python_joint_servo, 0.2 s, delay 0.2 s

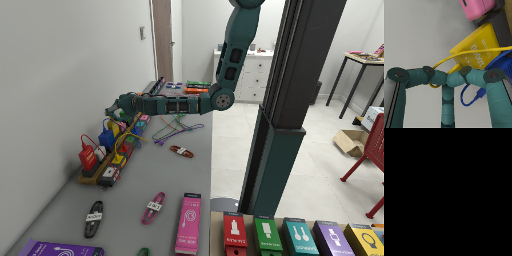R joints -7 2 88 -80 -46 -48, 595 -43 160, 86 -7 -51, -18 89 -43, 0, tips 0 -9 137, 6 3 134, -8 5 137. Torso joints 837. Base. Camera 210 721 580, 3 -85 -53, -100 -4 1
arm.servo_j([-0.118, 0.038, 1.534, -1.401, -0.804, -0.844])
arm.gripper.move(0.000)
arm.move_thumb(0.000, -0.009, 0.137)
arm.move_index(0.006, 0.003, 0.134)
arm.move_middle(-0.008, 0.005, 0.137)
torso.move(0.837)
base.move(0.000, 0.000, 0.000)

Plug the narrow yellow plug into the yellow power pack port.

arm.servo_j([-0.116, 0.054, 1.469, -1.429, -0.798, -0.803])
arm.gripper.move(0.024)
arm.move_thumb(0.000, 0.015, 0.114)
arm.move_index(-0.020, -0.012, 0.104)
arm.move_middle(0.020, -0.012, 0.102)
torso.move(0.836)
base.move(0.000, 0.000, 0.001)
